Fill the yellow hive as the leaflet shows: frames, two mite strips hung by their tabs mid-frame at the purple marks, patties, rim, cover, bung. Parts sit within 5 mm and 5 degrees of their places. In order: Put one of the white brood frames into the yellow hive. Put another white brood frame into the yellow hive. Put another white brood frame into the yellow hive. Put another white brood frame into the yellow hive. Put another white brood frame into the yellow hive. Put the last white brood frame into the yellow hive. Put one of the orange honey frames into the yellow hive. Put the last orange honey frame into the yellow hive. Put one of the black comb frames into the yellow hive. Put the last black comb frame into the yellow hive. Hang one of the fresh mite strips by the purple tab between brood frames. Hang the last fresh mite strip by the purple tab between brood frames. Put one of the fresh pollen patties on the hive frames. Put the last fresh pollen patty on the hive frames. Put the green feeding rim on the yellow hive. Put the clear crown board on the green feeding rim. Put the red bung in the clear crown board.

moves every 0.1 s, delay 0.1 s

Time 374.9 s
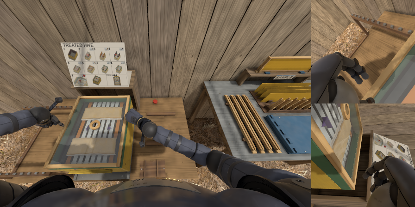C555 R463654339500569573404480519046t515505625i515588626m506543574r490540566l479539560e559627266 L347656323506600502593495464034t515478624i523428625m506429625r490460566l478461559e357556251 E500554

R549494518497516506500 L512499485502506500500
R549494518497515506500 L512500485501505500500
R549494518497515506500 L512500486501505501500
R550494518497516506500 L512500486502506501500
R550494517497516506500 L511500486502506501500
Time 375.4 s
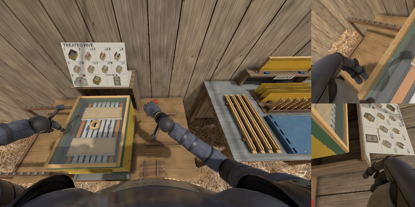C555 R490651349511574566416471546046t515505625i515588626m506543574r490540566l479539560e569628259 L354656315505600504589497455034t515478624i523428625m506429625r490460566l478461559e356555243 E500554

R551493514497516506500e517498492 L512500485502505501500
R551492511497516507500 L512500484502505501500
R552493507497516507500 L513499485502506501500
R552493502497516507500 L513499485501506501500
R552493498496517506500 L513500484501506501500
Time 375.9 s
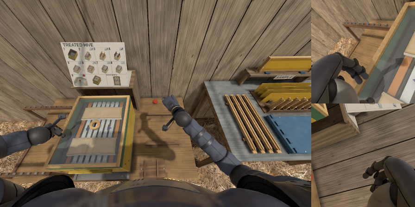C555 R518648355520580557438465570046t515505625i515588626m506543574r490540566l479539560e578627253 L360655307503600507584501446034t515478624i523428625m506429625r490460566l478461559e355553236 E500554

R552493494496517506500 L512500484502506501500
R551493490497517507500 L512500484502506501500
R550493485497516506500 L512500485502506501500
R549493481496516506500 L512500486502505501500
R548493478496515506500e517492474 L512501485501505501500
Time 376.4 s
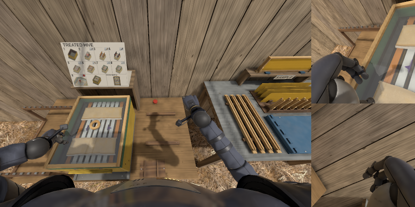C555 R546644351525586545467464587046t515505625i515588626m506543574r490540566l479539560e586625242 L367655299502599510577505437034t515478624i523428625m506429625r490460566l478461559e355551230 E500554

R546494475497515506500e517490472 L512500486501505500500
R545494472497515506500 L511500486502505500500e500496496
R544494471497515506500 L511501486502505501500e500496497
R544493472497515506500 L511501486502505501500e501497498
R544494472496515506500e506492485 L511500487501505501500e500496500
